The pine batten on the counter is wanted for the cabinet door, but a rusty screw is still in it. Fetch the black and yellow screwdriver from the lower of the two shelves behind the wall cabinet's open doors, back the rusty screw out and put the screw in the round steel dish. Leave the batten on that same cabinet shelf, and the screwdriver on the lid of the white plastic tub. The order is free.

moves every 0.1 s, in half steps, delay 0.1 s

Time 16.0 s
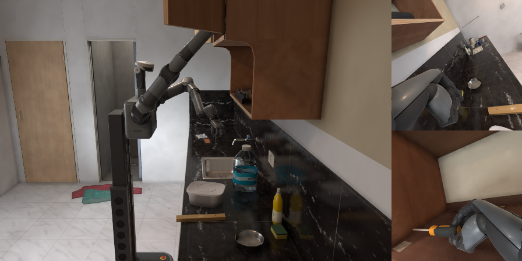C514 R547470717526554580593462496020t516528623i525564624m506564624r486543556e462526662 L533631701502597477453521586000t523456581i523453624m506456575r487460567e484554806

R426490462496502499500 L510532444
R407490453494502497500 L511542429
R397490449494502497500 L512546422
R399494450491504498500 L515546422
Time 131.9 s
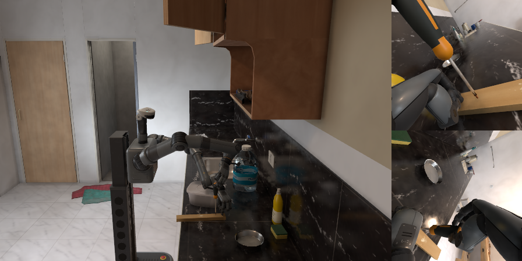C514 R531688661446584494510500401018t519529623i525563624m506564624r486543556e477621658 L541735663502597477453521586000t524458581i523455623m506456575r487460567e488661767

R495514506503384500500e437462442 Li500496501
R493514505503382500500e430486411
R493512502503382500500e418502397 Li500496501
R490512499503382500500e403518389 Li500495501
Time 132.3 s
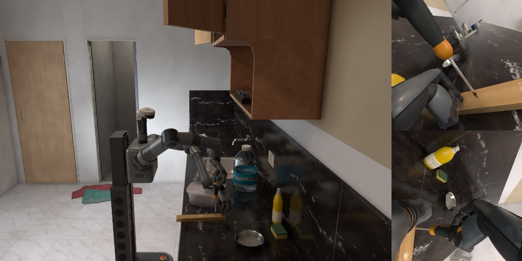C514 R531688662468584456580500440018t520529623i525563624m506564624r486543556e465613647 L541735663502597477453522586000t524457581i523455623m506456575r487460567e488661767

R487512499501380501500e390548380
R489512498501384501500
R491512495501406501500 Li500494502
R495510493500432500500
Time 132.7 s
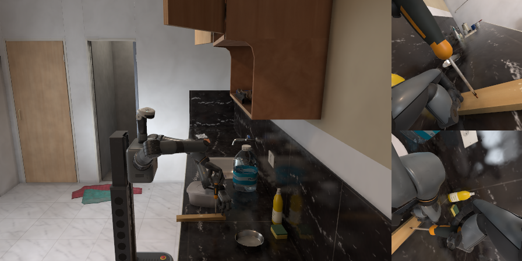C514 R529688662509584447598501518018t520529623i525563624m506564624r486543556e443621624 L541735663502597477453521586000t524457581i523454623m506456575r487460567e488661767

R500506497500472500500
R503500500500504500500
R506500503500508500500
R504500501500502500500
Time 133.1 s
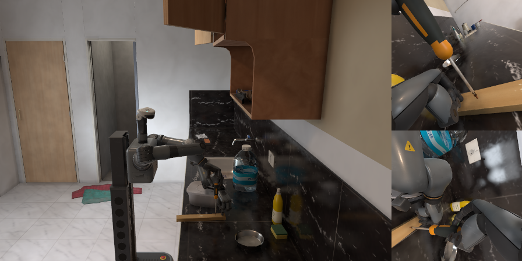C514 R529688661517585449595500532018t520529623i525563624m506564624r486543556e435627618 L541735663502597477453522586000t524457581i523453624m506456575r487460567e488661767

hold
hold
R506502500499522501500
R508502500499548501500 Li500496501
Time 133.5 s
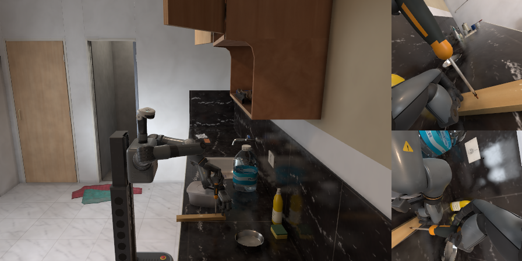C514 R529688661515585449596500529018t520529623i525563624m506564624r486543556e435627619 L542735663502597477453521586000t524457581i524452624m506456575r487460567e488661767

R511502502499574501500e582446567
R513504501499596501500e601446591 Li500497501
R513502498499606501500e605466596 Li500496501
R511504497499608501500e596490588
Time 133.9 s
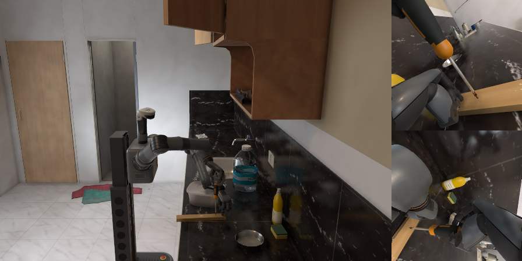C514 R530688661483585449595501470018t519529623i525563624m506564624r486543556e452617632 L541735663502597477453522586000t524457581i524452624m506456575r487460567e488661767

R511504494499608501500e584510577 Li500497501
R510504493500608503500e573528565 Li500496501
R508504488500608503500e563540550
R505504488500604503500e551542539 Li500497501
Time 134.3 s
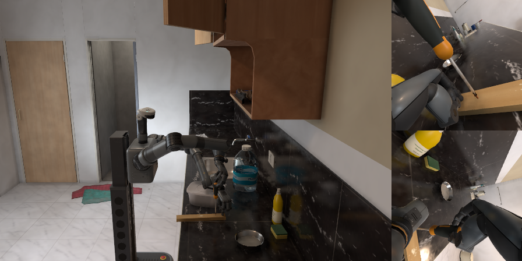C514 R531688661451584477543500410018t519529623i525563624m506564624r486543556e470618648 L541735663502597477453522586000t524457581i524452624m506456575r487460567e488661767

R502504489500586503500e534524537 Li500496501
R502504491501562501500e518504536 Li500496501
R503508494501532501500e509500522 Li500497501
R503514497503506500500e503500506 Li500496501
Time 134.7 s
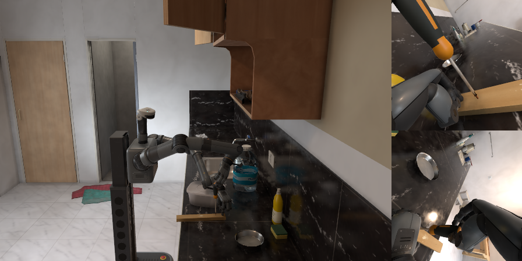C514 R531688660446584507486499401018t519529623i525563624m506564624r486543556e479623658 L542735663502597477453522586000t524457581i524452624m506456575r487460567e488661767

R501516501503478500500
R501514501503450500500t506542478i498481493 Li500497501
R502514504503420500500
R497514506503396500500
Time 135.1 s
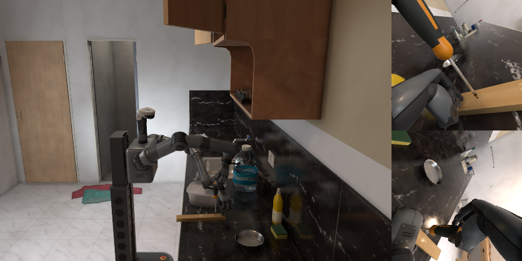C514 R531688661446584494511499401018t519529623i525563624m506564624r486543556e477620658 L541735663502597477453522586000t524457581i524452624m506456575r487460567e488661767

R495516506503386500500e437462442 Li500498501
R492516503503382500500e430488414 Li500499500
R492514500503382500500e419504399 Li500501500
R490516499501382501500e406520392 Li500499500
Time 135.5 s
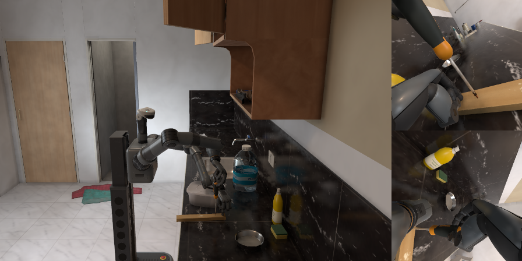C514 R531688662468584456581500441018t521530623i525564624m506564624r486543556e465613647 L541735663502597476453522586000t524456581i524450625m506456575r487460567e488661767

R489516498501382501500e393550383 Li500501500
R489514498501384501500
R491514492500406500500
R494512492500434500500 Li500501499
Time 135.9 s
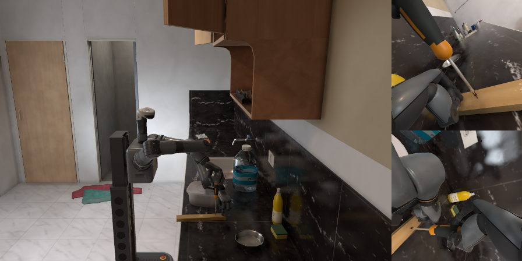C514 R529688662510584447598500519018t521530623i525564624m506564624r486543556e443621624 L541735663502597477453522586000t524456581i524451624m506456575r487460567e488661767

R500508497501472501500 Li500501500
R504502501501504501500t502540479i498479491
R504502501500510500500 Li500502499
hold
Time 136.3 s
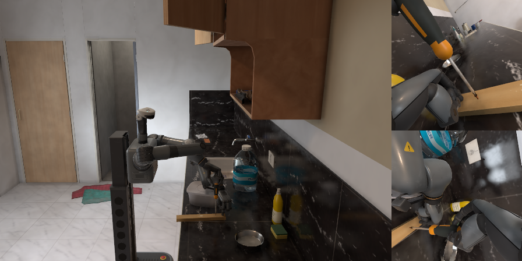C514 R530688661516585449595500531018t521530623i525564624m506564624r486543556e435627619 L542735663502597476453522586000t524456581i524452624m506456575r487460567e488661766

Li500501500
Li500498501
R503502500499502501500 Li500498501
R504502501499522501500 Li500502499
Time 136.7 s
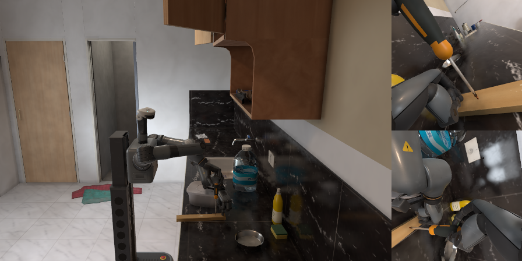C514 R529688661516585449595501531018t521530623i525564624m506564624r486543556e436627619 L542735663502597477453522586000t524456581i524452624m506456575r487460567e488661767

R507502501500546500500 Li500502499
R513502501499574501500e582446564
R514502499499596501500e603446589 Li500501500
R513502501499606501500e603464595 Li500499500
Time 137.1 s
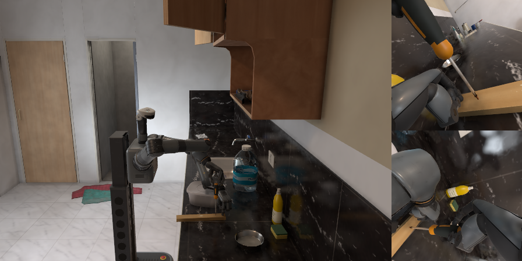C514 R530688661493585447599501489018t520529623i525563624m506564624r486543556e446620626 L542735662502597477453522586000t524456581i523453624m506456575r487460567e488661767

R511502500499608501500e594490589 Li500501500
R511502494499608501500e584510580 Li500503499
R511502491500608503500 Li500500499
R508502491500608503500 Li500502499
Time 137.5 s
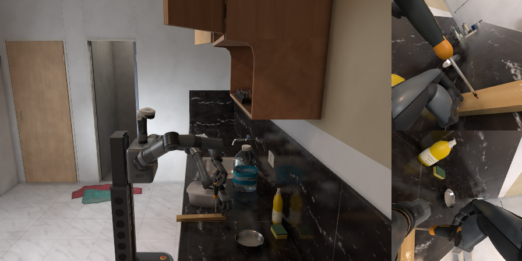C514 R531688661453584473551501414018t520530623i525563624m506564624r486543556e470618648 L542735663502597477453522586000t524456581i523453624m506456575r487460567e488661767

R504502490499604501500e551542539 Li500502499
R502504489499584501500e534522537 Li500500499
R502504491501560501500e518502536
R501508496501532501500t503541479i498481493e509500522
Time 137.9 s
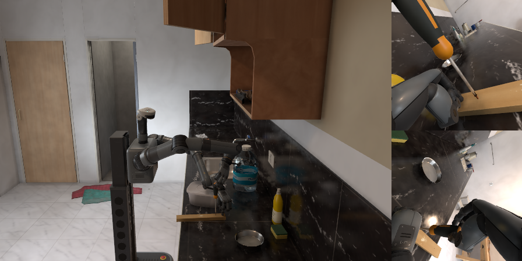C514 R531688660446584503494500400018t520529623i525563624m506564624r486543556e477623655 L542735663502597477453522586000t524457581i523454623m506456575r487460567e488661766

R501514499500506500500e502500507 Li500499500
R503514500501476499500e493488499
R501514501503450500500e480472495 Li500499500
R499514504503420500500
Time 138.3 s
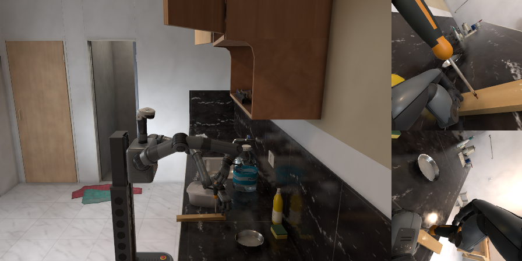C514 R531688660446584501497499400018t519529623i525563624m506564624r486543556e478622658 L542735663502597477453522586000t524457581i523453624m506456575r487460567e488661766

R497514506503396500500
R493514507503384500500e437464439
R492514506503382500500e430490408
R492512503503382500500e419506396
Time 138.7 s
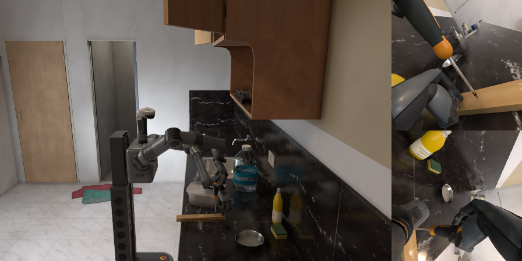C514 R531688661459584464566500425018t519529623i525563624m506564624r486543556e469613652 L541735663502597477453522586000t524457581i524452624m506456575r487460567e488661766

R492514500504382501500e405524388
R489512500503380503500e390550380
R487512496501384501500e381568388
R488512495501406499500
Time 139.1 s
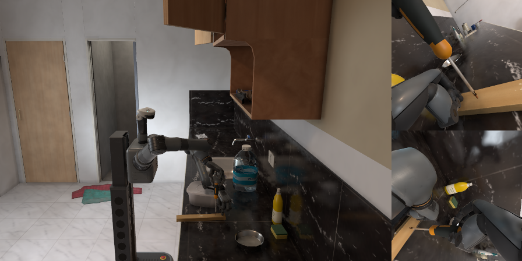C514 R530688661505584446599501510018t519529623i525563624m506564624r486543556e443621624 L541735663502597477453522586000t524457581i523453624m506456575r487460567e488661766

R493510496501432499500
R499506499500472500500 Li500498501
R504500501499504501500
R506492505500510500500 Li500498501
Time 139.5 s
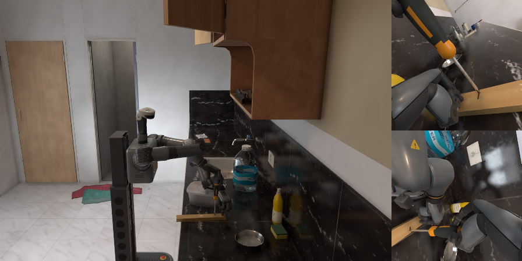C514 R529688661518584449594501534018t519529623i525563624m506564624r486543556e435627618 L542735662502597477453522586000t524457581i523454624m506456575r487460567e488661767

Li500499500
Rt505541478
hold
hold
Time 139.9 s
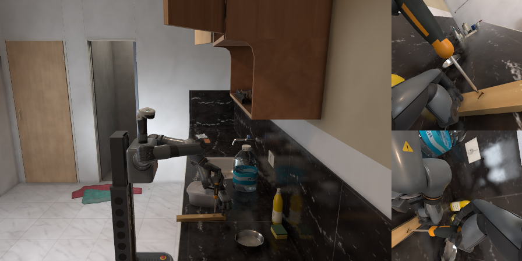C514 R529688661517585449595500532018t519529623i525563624m506564624r486543556e435627619 L542735662502597477453522586000t524456581i524453624m506456575r487460567e488661767

Li500501500
hold
R501500499
hold
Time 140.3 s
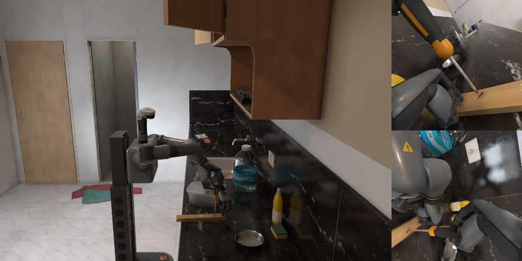C514 R529688661517585449595500532018t519530623i525563624m506564624r486543556e435627619 L542735663502597477453522586000t524456581i523453624m506456575r487460567e488661766

hold
hold
Li500499500
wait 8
Li500498501
hold
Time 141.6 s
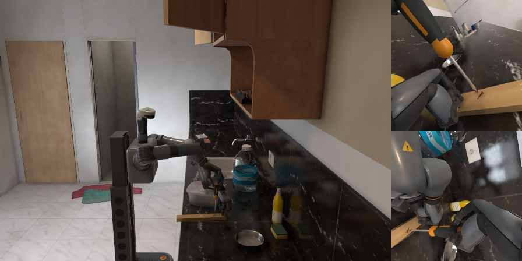C514 R529688661517585449595500532018t519530623i525563624m506564624r486543556e435627619 L542735663502597477453522586000t524457581i523453624m506456575r487460567e488661767

Li500497501
L500510500i500498501
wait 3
Li500499500
hold
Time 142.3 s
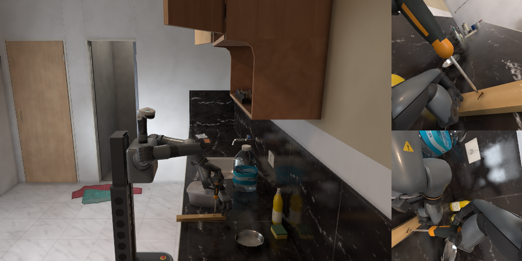C514 R529688661517585449595500532018t519530623i525563624m506564624r486543556e435627619 L542735663502597477453522586000t524456581i523453624m506456575r487460567e488661766

hold
Li500496502
hold
hold
Li500498501
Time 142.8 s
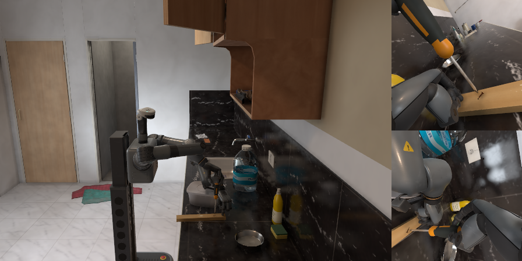C514 R529688661517585449595500532018t519530623i525563624m506564624r486543556e435627619 L542735663502597477453522586000t524456581i524452624m506456575r487460567e488661766

hold
Rt506541478m500477488 Li500499500
Li500499500
Li500500499
R501496501 L500506503i500501500
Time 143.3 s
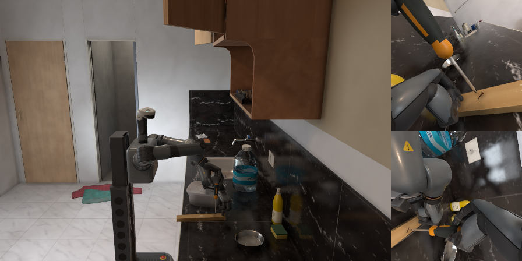C514 R529688661517585449595500532018t521530623i525564624m506564624r486543556e435627619 L542735663502597477453522586000t524456581i524453624m506456575r487460567e488661766

R501484501501502499500 L500488506i500500501
R501474501503506497500 L502466513499496501500i500501500
R500476506507516490500 L506440532493490499500e517470559
R499480513511522485500 L505426551489486500500
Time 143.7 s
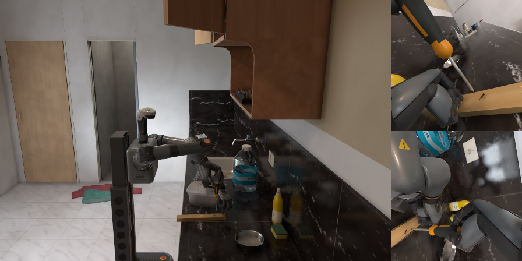C514 R530684661517585450596498529018t521530623i525564624m506564624r486543556e435627619 L542730664502597476451522585000t524456581i523453624m506456575r487460567e490656773

R501484517513526482500 L507422561486484501500
R504484517515528481500 L510422566486482501500
R503486514515528481500e515480514 L507428572486484501500
R500486511515530481500t503540479i498480492 L503438579486486501500
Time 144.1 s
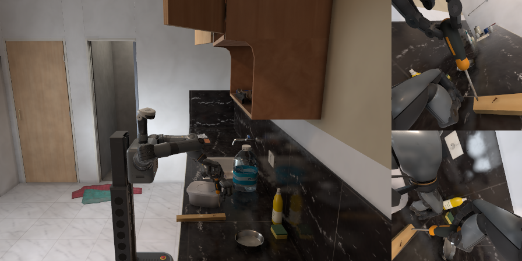C514 R530681665519588456598482508018t521530623i525564624m506564624r486543556e437624621 L544713678506594467441530575000t524457581i523453624m506456575r487460567e492656796

R499484513513530480500 L502452589489486500500
R501484514513528480500 L501464596490488502500
R501486514515528481500 L500474600493490502500e470492592
R501486514515528481500e524480524 L497484601494492500500e464490589
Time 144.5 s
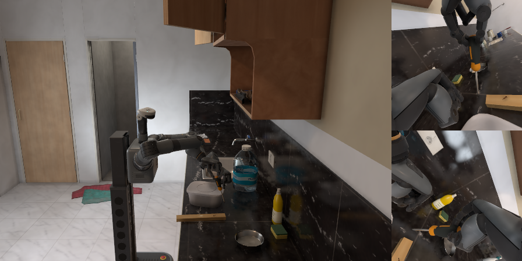C514 R531678667523589460594470487018t521530623i525564624m506564624r486543556e440621623 L545704694510591461435536567000t524457581i523453624m506456575r487460567e489657812

R502484513515530481500 L497488601494492500500e458490584
R501484514515530481500 L499486602493492502500e452492581
R501486514513528482500 L497486603493492502500e447488576
R501486514513528482500 L499486602494492500500e442486572
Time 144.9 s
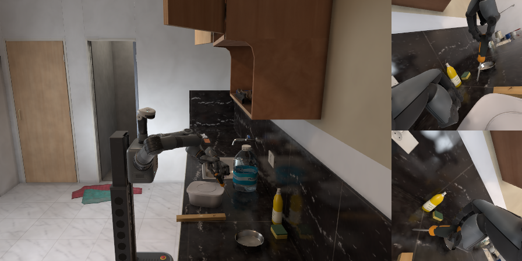C514 R531675670528589465584460463018t521530623i525564624m506564624r486543556e445617628 L545700716513589457430539560000t524457581i523453624m506456575r487460567e480656831

R499486513515528481500 L497488601494492500500e440480562
R496488516515528478500 L499486599493494502500e439474555
R492496520515528478500 L497488601493494502500e436472549
R487502526516526480500 L497486601494492500500
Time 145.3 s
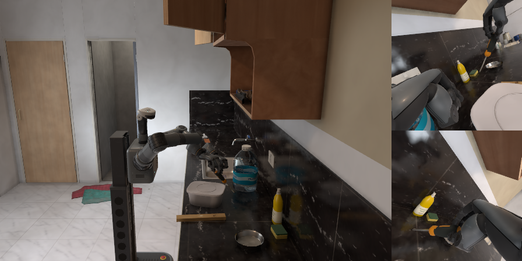C514 R531672673534589468567453442018t521530623i525564624m506564624r486543556e450614633 L545697739515587453427542554000t524457581i523453624m506456575r487460567e466652846

R479512532517524478500 L499486602494492500500
R469522537519522477500 L497486601493492502500
R462532541520520475500 L497484601494492500500
R455542546520518475500e542496546 L499486599494492500500
